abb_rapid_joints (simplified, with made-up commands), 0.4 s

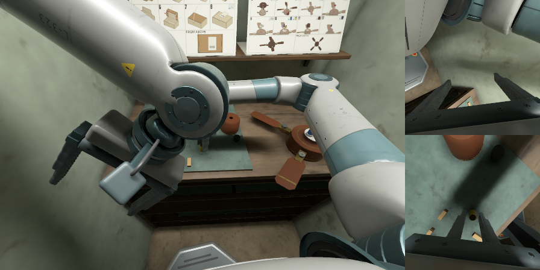R joints 86 30 -92 111 -95 88 151, 546 -97 46, 0 0 -100, -94 -35 0, 37. L joints 130 4 -96 136 -40 101 -79, 276 147 290, 2 71 -70, 30 67 68, 128. Torso joints 717. Base. Camera 134 -17 562, 67 -13 -73, -19 -98 0
T_ROB_R: MoveAbsJ [85.8,29.6,-91.6,110.6,-94.9,87.9,150.7], v10, fine, tool0;
T_ROB_R: g_MoveTo 37.2;
T_ROB_L: MoveAbsJ [129.7,3.7,-96.4,135.8,-40.2,101.0,-78.9], v10, fine, tool0;
T_ROB_L: g_MoveTo 128.0;
Set_torso [716.8];
Set_base [0.0,0.0,0.0];

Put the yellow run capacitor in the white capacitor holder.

T_ROB_R: MoveAbsJ [85.7,29.7,-91.6,110.5,-94.9,87.8,150.1], v10, fine, tool0;
T_ROB_R: g_MoveTo 0.3;
Set_base [-0.1,0.1,0.0];
